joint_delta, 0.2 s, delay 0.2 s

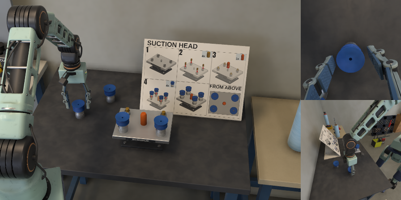R joints 18 48 -4 88 4 44 -7, 550 -196 890, -1 0 -100, 28 96 0, 68. Torso joints 411. Base. Camera -705 -160 1930, 74 -20 -64, -26 -97 0

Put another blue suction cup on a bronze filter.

R500504500501500494500500 B500500500
